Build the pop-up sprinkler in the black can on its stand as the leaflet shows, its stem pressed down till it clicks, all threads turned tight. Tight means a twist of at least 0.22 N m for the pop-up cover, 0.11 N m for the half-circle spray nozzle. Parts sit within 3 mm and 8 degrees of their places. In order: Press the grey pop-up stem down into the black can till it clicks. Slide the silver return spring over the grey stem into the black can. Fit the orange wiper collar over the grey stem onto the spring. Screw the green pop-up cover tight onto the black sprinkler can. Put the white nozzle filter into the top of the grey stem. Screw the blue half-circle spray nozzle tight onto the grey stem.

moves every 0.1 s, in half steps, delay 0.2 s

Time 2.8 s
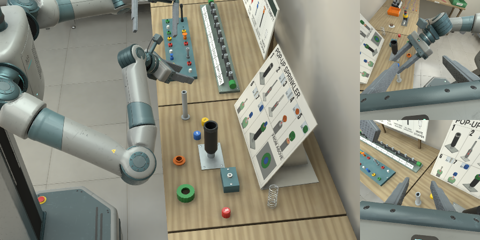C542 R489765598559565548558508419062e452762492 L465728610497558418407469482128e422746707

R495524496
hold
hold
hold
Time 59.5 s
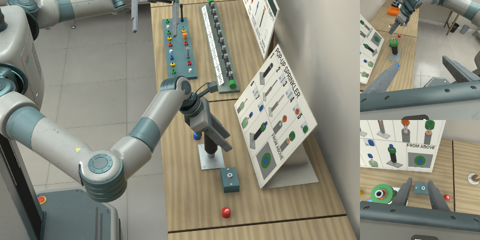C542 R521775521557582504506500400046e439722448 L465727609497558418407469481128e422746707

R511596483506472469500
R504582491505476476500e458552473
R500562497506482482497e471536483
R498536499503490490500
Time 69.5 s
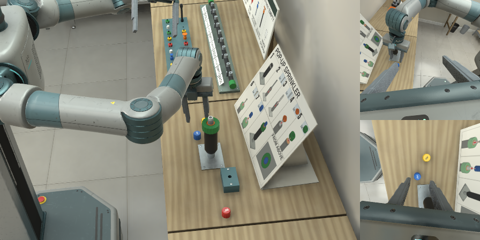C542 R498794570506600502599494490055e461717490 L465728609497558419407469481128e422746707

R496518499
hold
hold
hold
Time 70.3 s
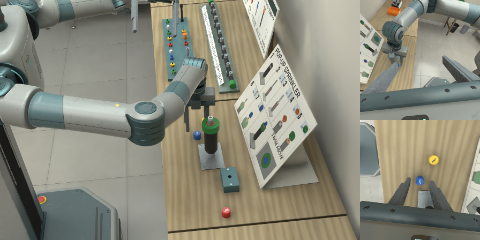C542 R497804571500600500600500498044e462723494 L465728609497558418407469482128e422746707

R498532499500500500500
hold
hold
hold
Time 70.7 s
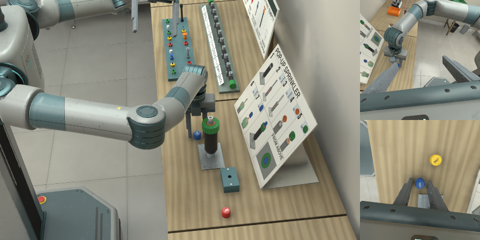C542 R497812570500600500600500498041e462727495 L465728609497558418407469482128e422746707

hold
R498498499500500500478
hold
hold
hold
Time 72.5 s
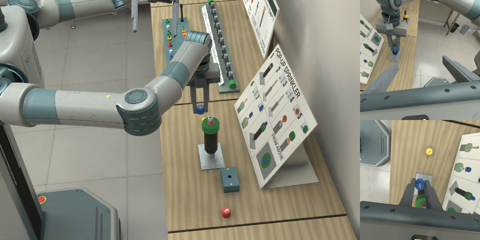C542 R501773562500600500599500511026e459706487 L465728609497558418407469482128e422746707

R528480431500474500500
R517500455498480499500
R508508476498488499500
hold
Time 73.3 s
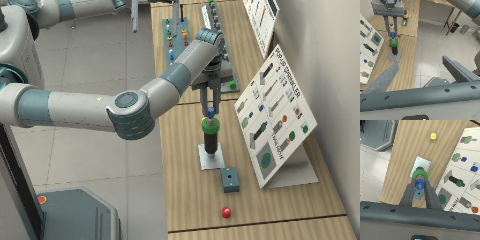C542 R508763546500600500595500530026e456701479 L465728609497558418407469482128e422746707

R497506500
R497516500
R497526500
R497528500
R497526500
R497522500
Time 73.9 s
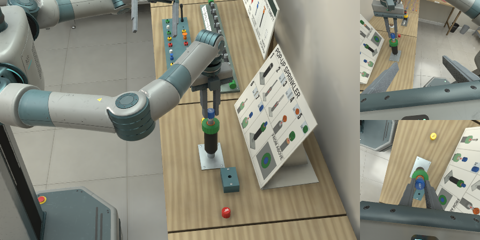C542 R508765546500600500595500530026e456702479 L465728609497558418407469482128e422746707

R498516499
hold
hold
hold
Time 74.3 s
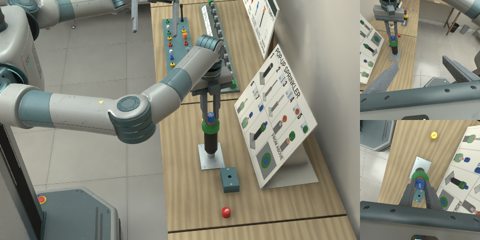C542 R508769546500600500595500530026e456704478 L465727609497558418407469482128e422746707

R498504499
hold
R498504499500524500500
R498504499500568500500
R498504499500610500500
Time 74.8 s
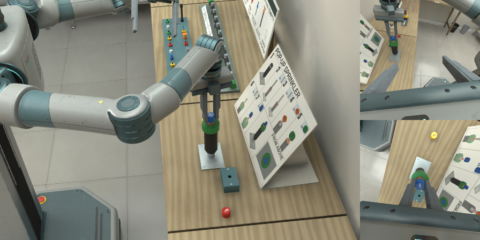C542 R508769546500600500595500530026e456704479 L465728609497558418407469482128e422746707

R498504499500636500500
R498504499500646500500e499494502
R497504498500648500500
R497504498500648500500
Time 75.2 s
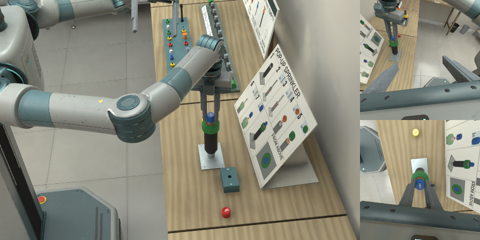C542 R509769546500600500596500473026e456704479 L465728609497558418407469482128e422746707

R497504498500648500500
R497504498500650500500
R497504498500650500500e501490506
R497504498500650500500
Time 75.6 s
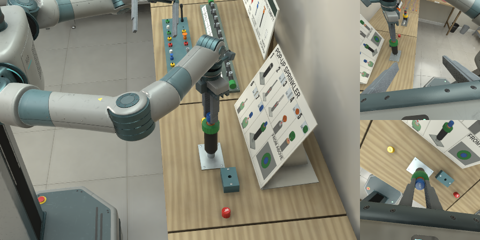C542 R509769546500600500546500411026e456702479 L465728609497558418407469482128e422746707

R496504499500648500500
R497504500500648500500
R497504500500648500500
R497504500500648500500e501488508
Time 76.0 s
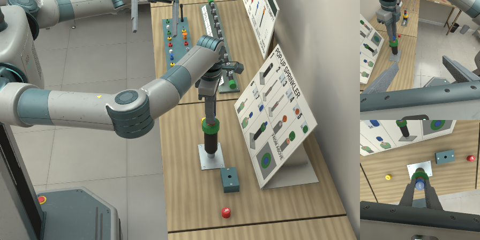C542 R509769546500600500465500406026e456700479 L465727609497558418407469482128e422746707

R497504500500650500500
R497504500500650500500
R497504500500650500500
R497504500500624500500
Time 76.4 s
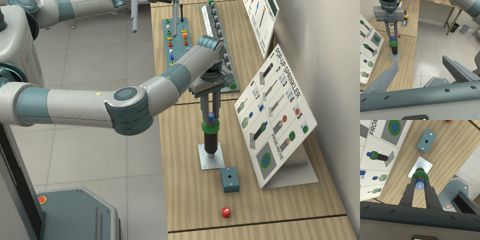C542 R509769546500600500407500463026e455698479 L465727609497558418407469482128e422746707

R497504500500580500500
hold
hold
hold
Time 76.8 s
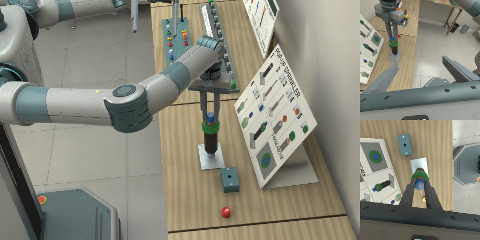C542 R508769546500600500403500525026e455696479 L465727609497558418407469482128e422746707

hold
R497504500500500500513
hold
hold
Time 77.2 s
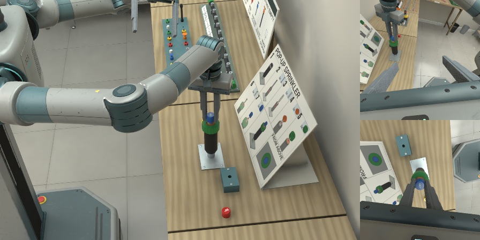C542 R508769546500600500404500528026e455696479 L465727609497558418407469482128e422746707

hold
R497496500500492500500
R497496500500454500500
R498498499500412500500
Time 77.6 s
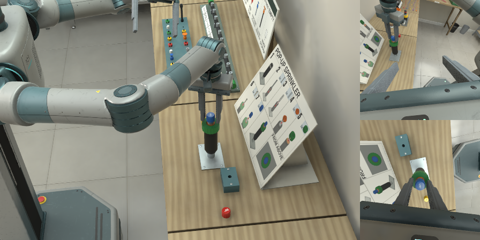C542 R508770546500600500404500528039e455696479 L465728609497558418407469482128e422746707

R498498499500376500500
R498498499500362500500e503514502
R498498499500356500500
R497498498501356498500
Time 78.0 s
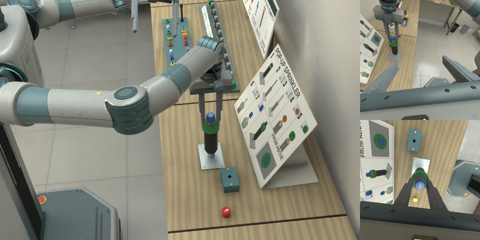C542 R508770546500600500402500481039e455698479 L465727609497558418407469481128e422746707

R498498499501356498500
R498496499501356498500
R498498499500356500500
R497498498500356500500e504510505
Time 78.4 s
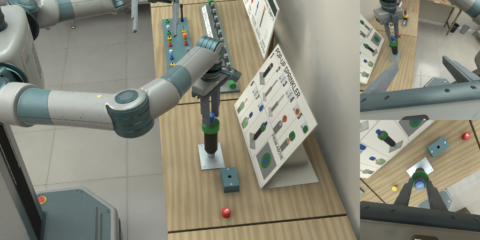C542 R508770546500600500446500416039e455700478 L465727609497558418407469482128e422746707

R497498500500354500500
R497496500500354500500
R497496500500354500500
R497498500500356500500
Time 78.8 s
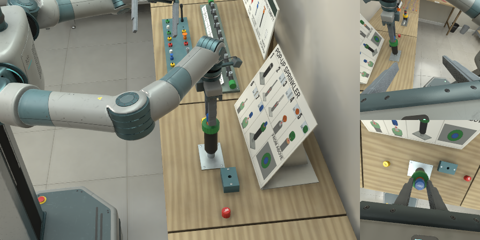C542 R509770546500600500525500403039e456701478 L465728609497558418407469481128e422746707

R498498499501356498500
R498498499501356498500
R497498498500356500500e504508505
R497498498500356500500
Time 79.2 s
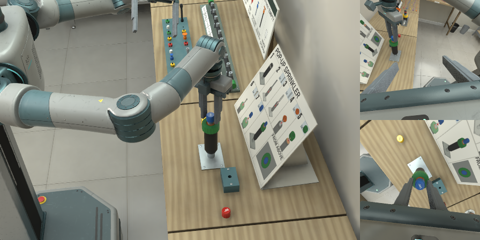C542 R509770546500600500587500451039e456703479 L465727609497558418407469482128e422746707

R497496498500356500500
R497496500500356500500
R497496500500354500500
R497498500500354500500
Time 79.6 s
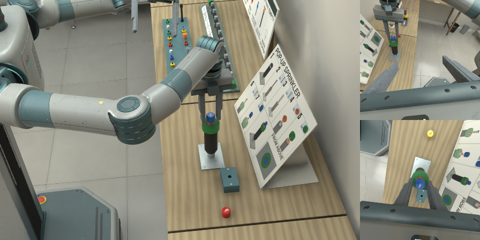C542 R508769546500600500595500530039e456705478 L465728609497558418407469482128e422746707

R498498499500354500500
R498498499500356500500e504506508
R498498499500356500500
R498498499500364500500
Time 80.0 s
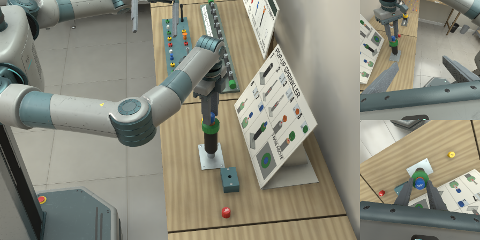C542 R508769546500600500543500590039e456707478 L465728609497558418407469482128e422746707

R497498500500400500500
hold
hold
hold
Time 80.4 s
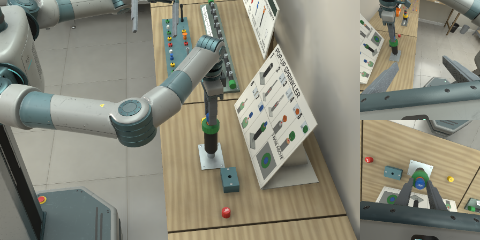C542 R508769546500600500475500597039e456707478 L465728609497558418407469481128e422746707

hold
hold
R497498498501500498480
hold
hold
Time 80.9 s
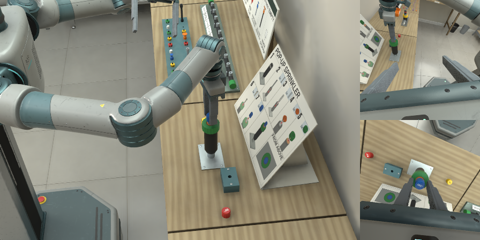C542 R508769546500600500471500596039e456707478 L465727609497558418407469482128e422746707

hold
R498498499500522500500
R498498499500564500492
R498498499500604500500
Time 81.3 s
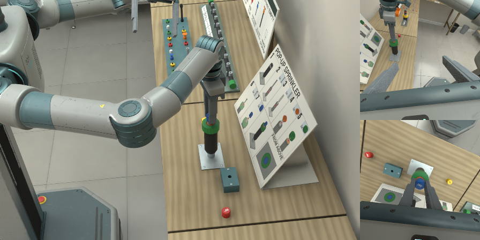C542 R508769546500600500471500596026e456707478 L465728609497558418407469482128e422746707

R498498499500628500500e502494507
R498498499500636500500
R498498499500638500500
R497498500500640500500
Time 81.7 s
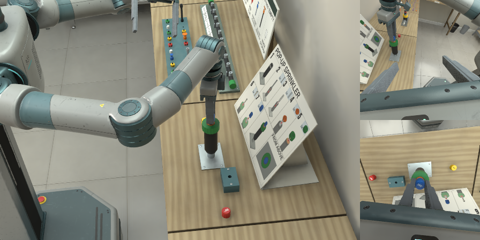C542 R508769546500600500525500597026e456707478 L465727609497558418407469482128e422746707

R497498500500640500500e501492506
R498498499500640500500
R498498499500638500500
R498498499500638500500
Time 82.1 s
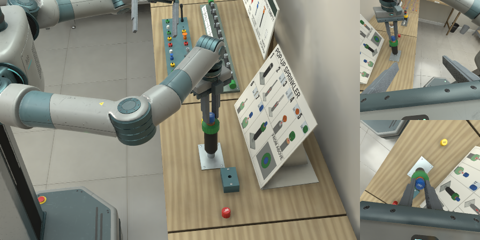C542 R508769546500600500586500551026e456706478 L465728609497558418407469482128e422746707

R498498499500640500500
R498498499500640500500e501490506
R498498499500640500500
R498498499500638500500
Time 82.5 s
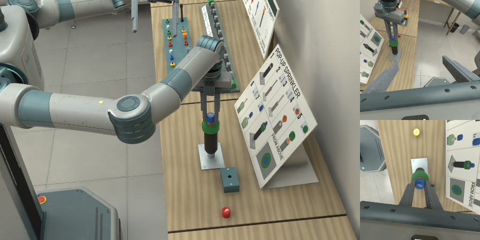C542 R508769546500600500594500466026e456704478 L465727609497558418407469482128e422746707

R498498499500638500500
R498498499500638500500
R498498499500640500500
R498498499500640500500e499490504
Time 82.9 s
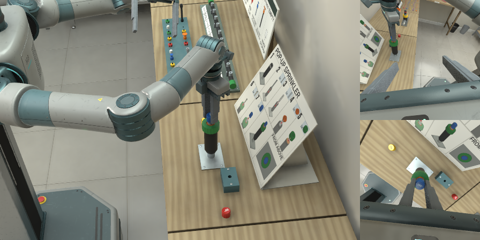C542 R508769546500600500551500414026e456703478 L465728609497558418407469482128e422746707

R498498499500640500500
R498498499500640500500
R498498499500640500500
R498498499500638500500
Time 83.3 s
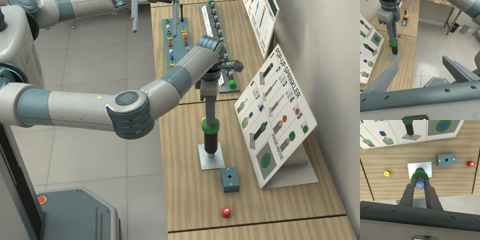C542 R508769546500600500476500403026e456701479 L465728609497558418407469481128e422746707

R498498499500638500500e500484507
R498498499500638500500
R498498499500640500500
R498498499500616500500
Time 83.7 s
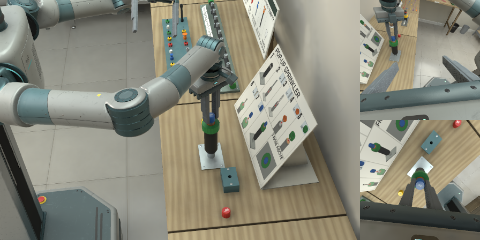C542 R508769546500600500415500448026e455699479 L465727609497558418407469482128e422746707

R498498499500574500500
R498498499500534500500
hold
hold
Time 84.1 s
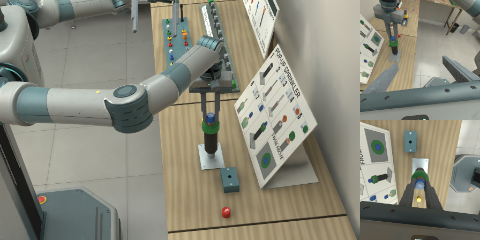C542 R508770546500600500400500505026e455697479 L465728609497558418407469482128e422746707

hold
R498498499500500500513
hold
hold
hold
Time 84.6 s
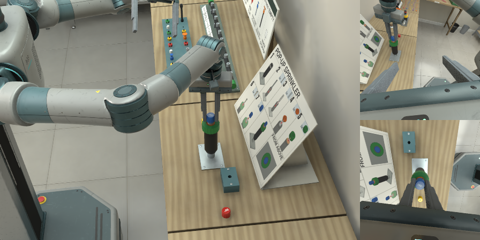C542 R508770546500600500400500508031e455696479 L465728609497558418407469482128e422746707

R496498499500492500500
R496498499501456498500
R496498499501412498500
R498498499501378498500
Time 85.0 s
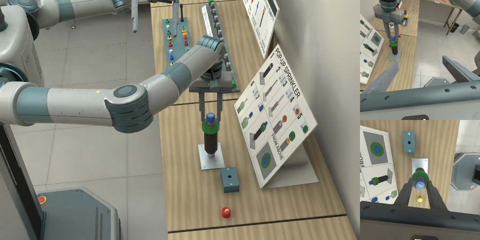C542 R509769546499600500400499506039e455696479 L465728609497558418407469482128e422746707

R498498499500364500500
R498498499498360499500
R497498500500360500500e505514506
R497498500500358500500
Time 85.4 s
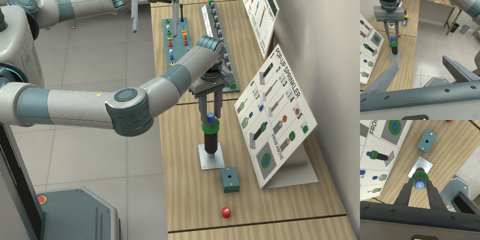C542 R508769546500600500417500444039e455699479 L465728609497558419407469481128e422746707

R498498499500358500500
R498498499501358498500
R498498499501358498500
R497498498501358498500
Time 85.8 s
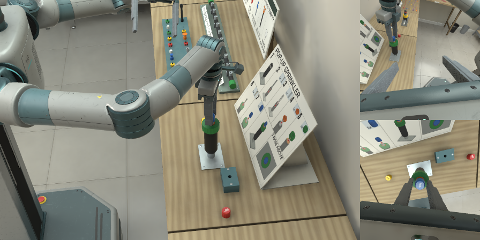C542 R508769546500600500482500402039e456700479 L465727609497558418407469482128e422746707

R496498499500358500500e502506504
R497498498500358500500
R497498500500358500500
R498498499500358500500
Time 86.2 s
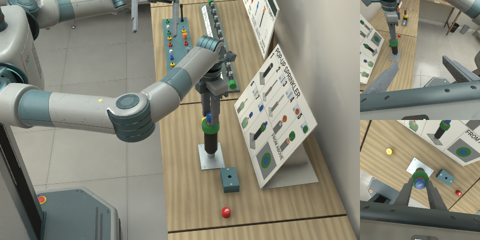C542 R508769546500600500558500418039e456703478 L465728609497558418407469482128e422746707

R498498499500358500500
R498498499500358500500
R497498500500358500500
R497498500500360500500
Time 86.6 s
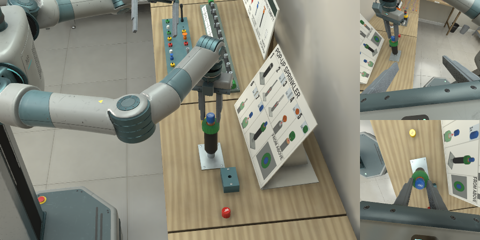C542 R508769546500600500599500484039e456704478 L465728609497558418407469481128e422746707

R497498500501358498500
R498500499501358498500e504506505
R497500498500358500500
R498498499500358500500
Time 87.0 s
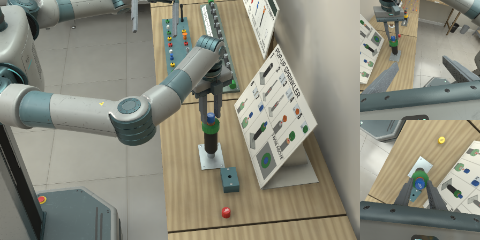C542 R508769546500600500580500560039e456706478 L465728609497558418407469482128e422746707

R497498500500358500500
R497498500500358500500
R497498500500366500500
R497498498500404500500
